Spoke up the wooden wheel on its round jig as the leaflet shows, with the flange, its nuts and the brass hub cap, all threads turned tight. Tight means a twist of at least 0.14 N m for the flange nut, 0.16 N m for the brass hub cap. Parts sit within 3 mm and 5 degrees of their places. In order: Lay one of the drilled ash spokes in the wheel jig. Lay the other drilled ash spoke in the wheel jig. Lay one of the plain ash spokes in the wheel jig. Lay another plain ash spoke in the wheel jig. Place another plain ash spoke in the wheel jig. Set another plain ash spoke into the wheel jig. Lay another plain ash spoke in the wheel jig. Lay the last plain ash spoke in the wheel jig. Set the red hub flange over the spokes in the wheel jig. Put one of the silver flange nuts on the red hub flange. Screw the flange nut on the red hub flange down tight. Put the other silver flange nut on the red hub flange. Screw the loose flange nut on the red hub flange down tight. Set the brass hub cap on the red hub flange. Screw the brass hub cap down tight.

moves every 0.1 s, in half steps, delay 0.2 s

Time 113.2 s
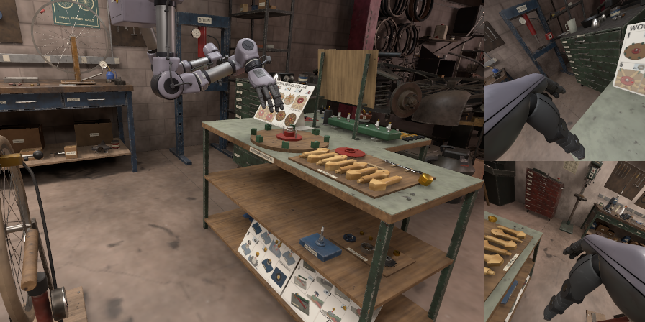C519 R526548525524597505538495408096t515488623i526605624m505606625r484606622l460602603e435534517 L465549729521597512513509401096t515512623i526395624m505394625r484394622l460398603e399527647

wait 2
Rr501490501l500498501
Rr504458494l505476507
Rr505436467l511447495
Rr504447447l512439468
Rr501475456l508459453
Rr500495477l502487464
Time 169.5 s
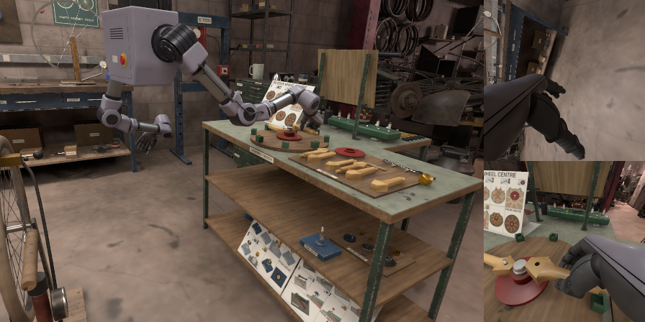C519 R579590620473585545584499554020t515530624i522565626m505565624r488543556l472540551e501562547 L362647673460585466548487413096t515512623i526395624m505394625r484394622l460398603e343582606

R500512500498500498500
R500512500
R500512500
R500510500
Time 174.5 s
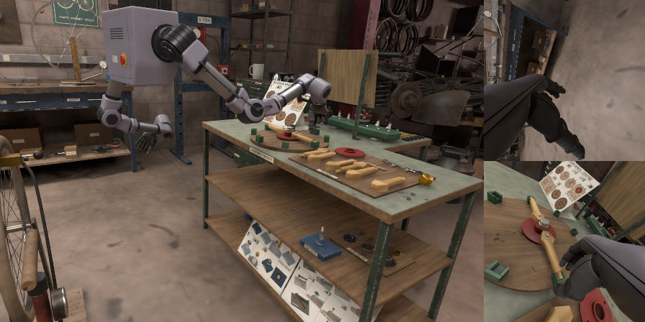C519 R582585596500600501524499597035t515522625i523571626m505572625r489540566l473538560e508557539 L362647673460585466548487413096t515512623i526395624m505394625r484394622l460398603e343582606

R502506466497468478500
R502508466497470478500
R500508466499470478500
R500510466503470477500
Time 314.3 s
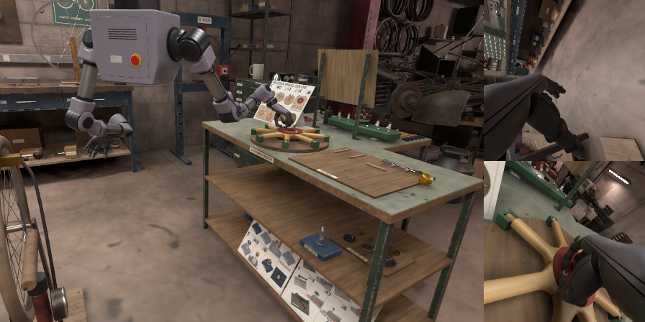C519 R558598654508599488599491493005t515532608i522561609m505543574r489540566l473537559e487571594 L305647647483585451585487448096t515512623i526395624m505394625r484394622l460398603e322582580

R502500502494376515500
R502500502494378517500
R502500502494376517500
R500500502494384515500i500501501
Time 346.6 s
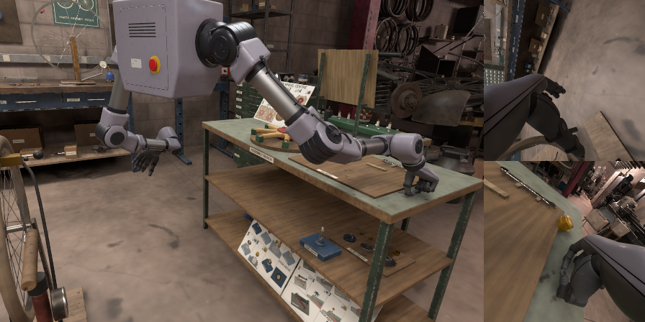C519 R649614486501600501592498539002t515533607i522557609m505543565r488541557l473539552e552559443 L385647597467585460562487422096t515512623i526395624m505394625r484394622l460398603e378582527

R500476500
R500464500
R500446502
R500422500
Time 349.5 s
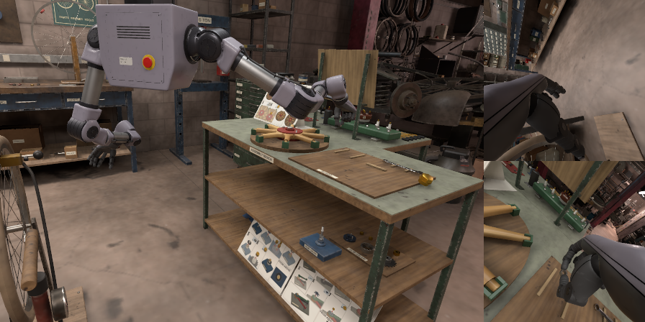C519 R615580594502600501574498567002t515534608i522557610m505544563r488543556l472540551e549543511 L329647609483585451584487448096t515512623i526395624m505394625r484394622l460398603e345582542

hold
hold
hold
hold
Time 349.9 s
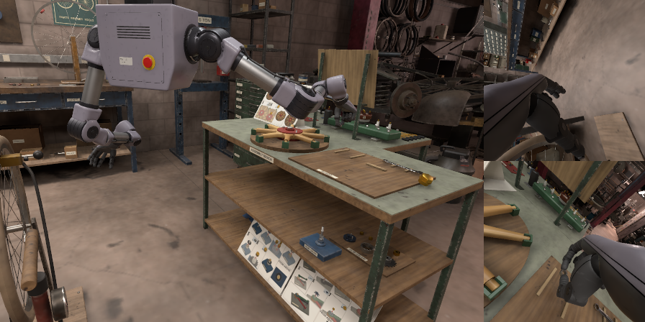C519 R615580595501600501574498567002t515534608i522557610m505544563r488543556l472540551e549543510 L329647609482585451584487448096t515512623i526395624m505394625r484394622l460398603e345582542

R485500514
R469500528500498500500
R445502549500494500500
R431504562500492500500
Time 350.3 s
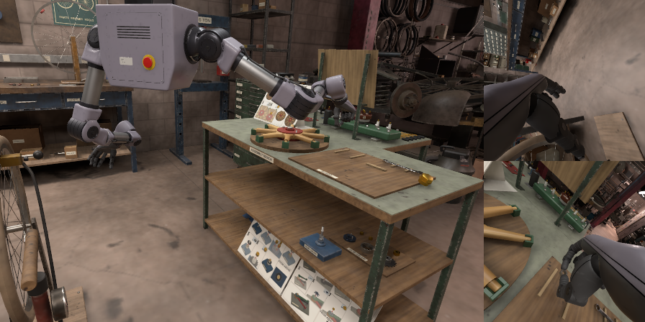C519 R613580596501600501574498568002t515534608i522557610m505544563r488543556l472540551e549543511 L329647609482585451584487448096t515512623i526395624m505394625r484394622l460398603e345582542

R422504571500492500500
R418502574500492500500
R416502574500490500500
R418504574500490500500
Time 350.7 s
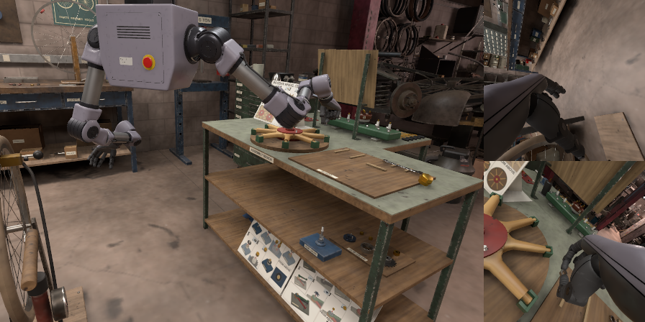C519 R599581609501600501570498571002t515534608i522557610m505544563r488543556l472540551e542553520 L328647609482585451584487448096t515512623i526395624m505394625r484394622l460398603e345582542

R420508572500490500500
R422514571500490500500
R429534563500492500500
R443552549498494500500
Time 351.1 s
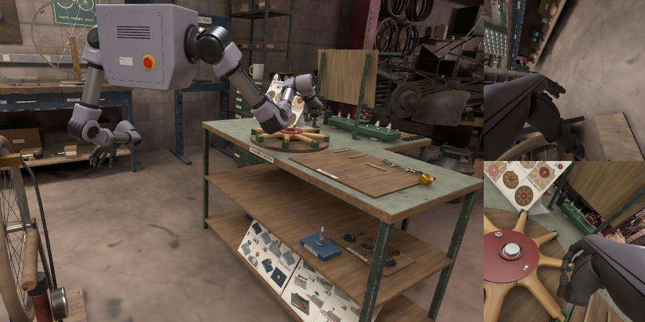C519 R582582624502600502565498576002t515534608i522557610m505544563r488543556l472540551e530564536 L329647610482585451584487448096t515512623i526395624m505394625r484394622l460398603e345582542

R469554526
R491542509
R502526500
hold
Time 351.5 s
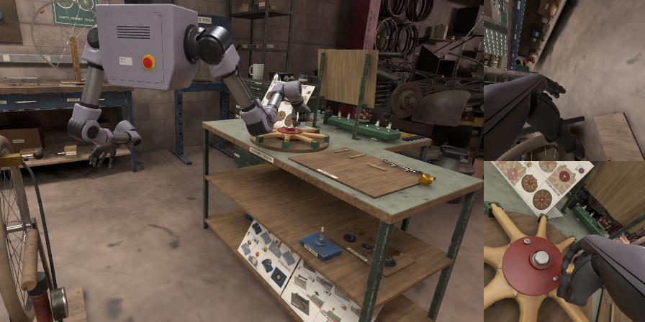C519 R572591633501600501562499578002t515534608i522557610m505544563r488543556l472540551e518570547 L328647610482585451584488448096t515512623i526395624m505394625r484394622l460398603e345582542

hold
hold
R500500500
hold
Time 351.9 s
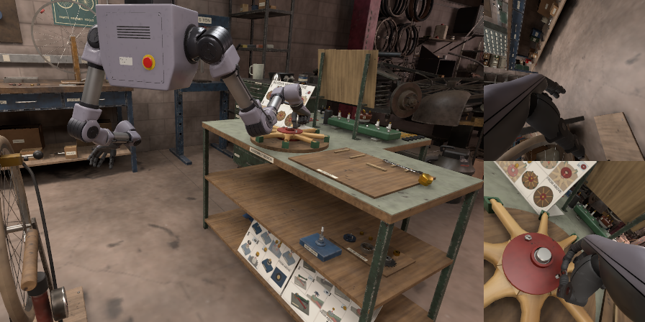C519 R572594633501600501562498578002t515534608i522557610m505544563r488543556l472540551e517571546 L328647609482585451584487448096t515512623i526395624m505394625r484394622l460398603e345582542

hold
R498502500500494500500
R498504500500488500500
R500506500500484500500
R500508500500484500500
R500510500500486500500
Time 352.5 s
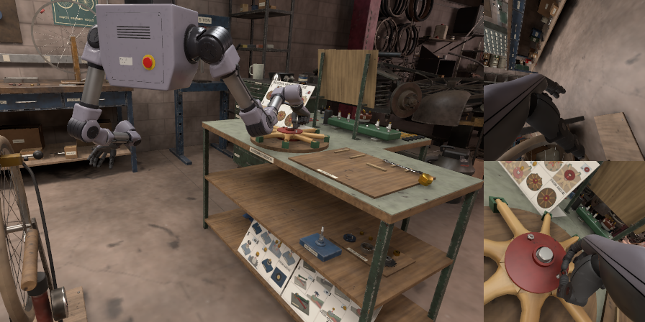C519 R572594633501600501558498582002t515534608i522557610m505544563r488543556l472540551e518571546 L328647610482585451584487448096t515512623i526395624m505394625r484394622l460398603e345582542

R500512500
R500512500
R500514500
hold
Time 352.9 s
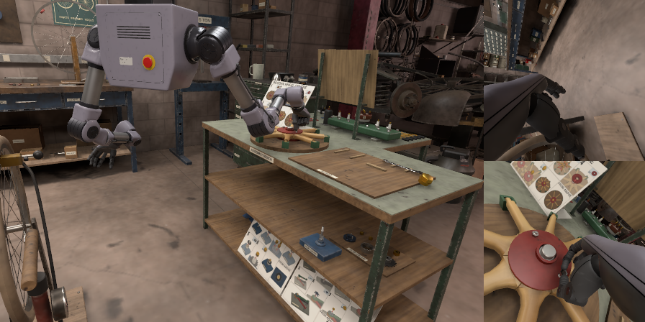C519 R572596633501600501551498586002t515534608i522557610m505544563r488543556l472540551e519570544 L328647610482585451584487448096t515512623i526395624m505394625r484394622l460398603e345582542

R500504500
hold
hold
R500502500500538502500t501508497i499492496
R500502498500578502500t502510496i499490494
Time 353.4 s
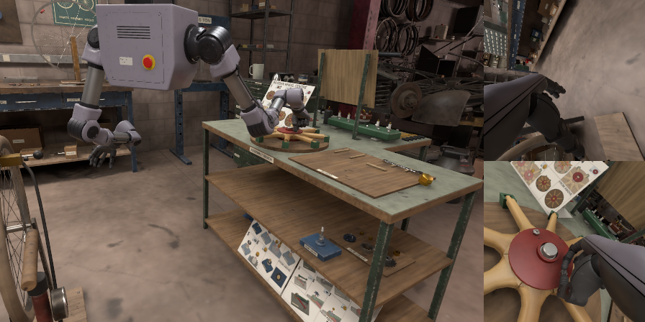C519 R572598633501600501551498586002t515534608i522557610m505544563r488543556l472540551e518571544 L328647610482585451584487448096t515512623i526395624m505394625r484394622l460398603e345582542

R498502498500600500500
R498502498500600498500
R498502500498602498500
R496502500498600500500
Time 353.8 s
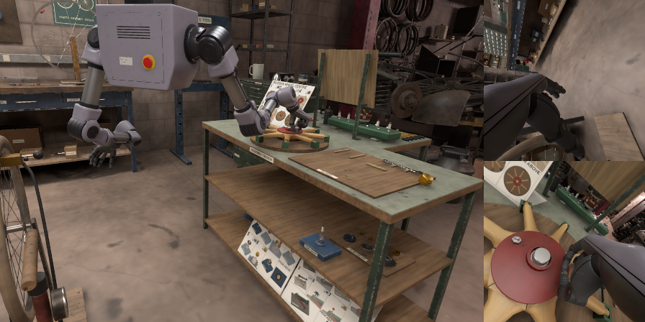C519 R572598632501600501588499548002t515534608i522557610m505544563r488543556l472540551e511572551 L328647610482585451584487448096t515512623i526395624m505394625r484394622l460398603e345582542

R496502500498602500500
R496502500498594500500t502508497i500493496
R498500500498560498500t501503499i500497499
Rt500499500i500501500
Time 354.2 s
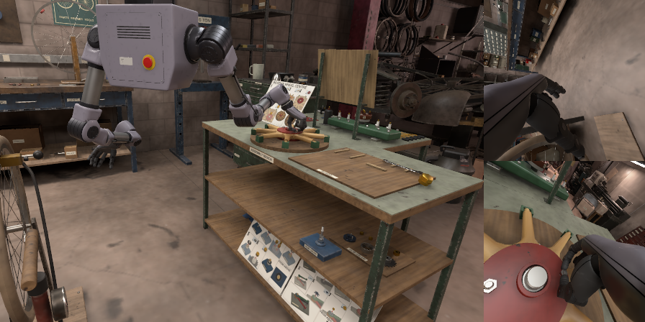C519 R572598632501600500598499480002t514534608i522556609m505544563r488543556l472540551e504567567 L329647610482585451584487448096t515512623i526395624m505394625r484394622l460398603e345582542

R498500500500506500500
Rt500499500i500501500
Rt500499500i500501500
Rt500497500i500502500
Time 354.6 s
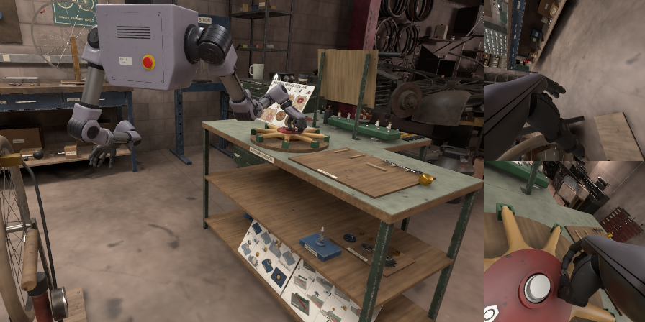C519 R571598632501600499592499461004t514533608i522558610m505544563r488543556l472540551e504562573 L328647609482585451584487448096t515512623i526395624m505394625r484394622l460398603e345582542

Rt501497500i500502500
Rt501499500
Rt501501500i500502500m500499503r500499503l500499502
Rm500500506r500498506l500499504
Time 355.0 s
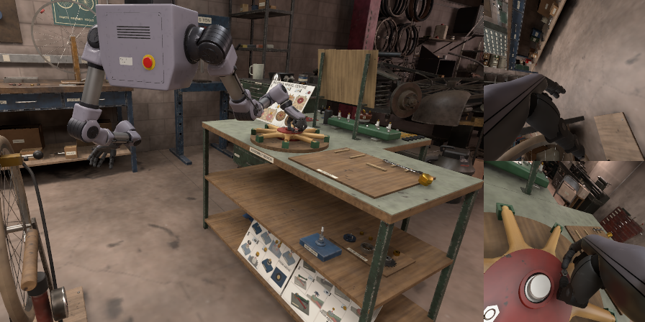C519 R571598632501600499592499461007t515530608i522560610m505544563r488543556l472540551e504562574 L328647609482585451584487448096t515512623i526395624m505394625r484394622l460398603e345582542

Rm500500506r500498508l501498505
Rm500500506l500499505
Rm500500505r500500504l500499504
Rm500499504l500500503
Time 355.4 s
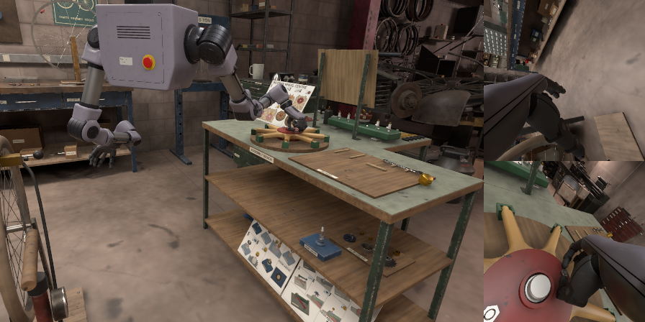C519 R571598632501600499592499461006t515531608i522561610m505544569r489540562l473538555e504562574 L328647610482585451584487448096t515512623i526395624m505394625r484394622l460398603e345582542

R502500500500492500500m500500503r500500502
R502502502502456502500
R502502500506416503500
R502502496508394503500
